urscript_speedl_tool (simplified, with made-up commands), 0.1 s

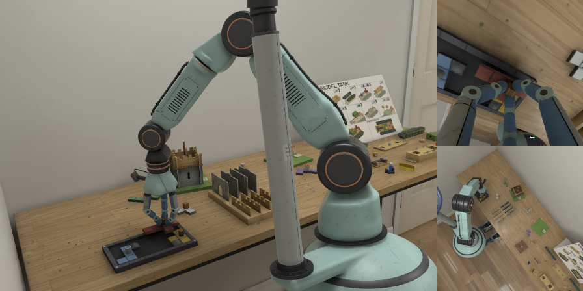R -183 553 1040, 0 100 1, 87 -1 49, 12, tips 0 -14 146, 12 6 148, -13 6 148. Base. Camera 607, -2 31 95, 100 5 0

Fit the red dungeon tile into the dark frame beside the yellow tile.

speedl(in_tool([-0.001, 0.000, 0.025, 0.00, 0.00, 0.00]), a=5)
rq_move(255)
set_thumb([0.000, 0.000, 0.000])
set_index([0.000, 0.000, 0.000])
set_middle([0.000, 0.000, 0.000])
set_base([0.000, 0.000, 0.00])
